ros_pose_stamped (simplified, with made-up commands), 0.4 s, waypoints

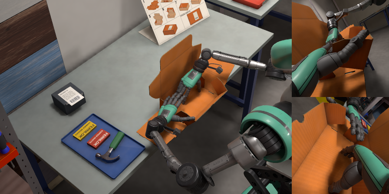R 578 -8 795, 1 3 -100, 5 100 3, 96, tips 15 -10 123, 22 106 124, 4 107 125, -13 107 121, -28 104 102. L 534 138 794, 7 -56 -83, -32 77 -55, 85, tips 117 -48 49, 27 -143 97, 4 -154 102, -18 -145 97, -41 -122 86. Base. Camera -291 1026 2140, 54 -46 -70, -70 -72 -6
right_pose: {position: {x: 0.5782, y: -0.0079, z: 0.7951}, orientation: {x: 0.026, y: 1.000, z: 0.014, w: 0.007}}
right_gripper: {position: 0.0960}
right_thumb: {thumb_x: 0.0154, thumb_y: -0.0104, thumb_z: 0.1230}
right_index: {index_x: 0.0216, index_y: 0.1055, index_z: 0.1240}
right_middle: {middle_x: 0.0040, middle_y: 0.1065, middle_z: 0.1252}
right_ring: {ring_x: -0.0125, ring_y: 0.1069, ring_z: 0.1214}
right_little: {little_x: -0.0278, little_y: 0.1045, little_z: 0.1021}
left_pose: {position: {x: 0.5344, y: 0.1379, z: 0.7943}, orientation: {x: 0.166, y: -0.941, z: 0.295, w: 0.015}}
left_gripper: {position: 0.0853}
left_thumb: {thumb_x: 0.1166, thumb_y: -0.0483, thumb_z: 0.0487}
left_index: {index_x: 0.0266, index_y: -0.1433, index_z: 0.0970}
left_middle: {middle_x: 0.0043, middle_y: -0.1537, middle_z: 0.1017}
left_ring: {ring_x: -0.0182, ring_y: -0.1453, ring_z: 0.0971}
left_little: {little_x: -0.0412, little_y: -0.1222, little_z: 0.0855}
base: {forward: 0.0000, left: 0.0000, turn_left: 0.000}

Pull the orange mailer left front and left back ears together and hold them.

right_pose: {position: {x: 0.5777, y: -0.0111, z: 0.7822}, orientation: {x: 0.025, y: 1.000, z: 0.000, w: -0.002}}
right_gripper: {position: 0.0869}
right_thumb: {thumb_x: 0.0156, thumb_y: -0.0080, thumb_z: 0.1235}
right_index: {index_x: 0.0216, index_y: 0.1056, index_z: 0.1240}
right_middle: {middle_x: 0.0050, middle_y: 0.0945, middle_z: 0.1272}
right_ring: {ring_x: -0.0126, ring_y: 0.1068, ring_z: 0.1215}
right_little: {little_x: -0.0278, little_y: 0.1045, little_z: 0.1022}
left_pose: {position: {x: 0.5340, y: 0.1319, z: 0.7869}, orientation: {x: 0.231, y: -0.932, z: 0.279, w: 0.025}}
left_gripper: {position: 0.0869}
left_thumb: {thumb_x: 0.1188, thumb_y: -0.0458, thumb_z: 0.0427}
left_index: {index_x: 0.0267, index_y: -0.1440, index_z: 0.0962}
left_middle: {middle_x: 0.0046, middle_y: -0.1539, middle_z: 0.1014}
left_ring: {ring_x: -0.0183, ring_y: -0.1455, ring_z: 0.0968}
left_little: {little_x: -0.0425, little_y: -0.1194, little_z: 0.0887}
base: {forward: 0.0001, left: 0.0001, turn_left: 0.000}
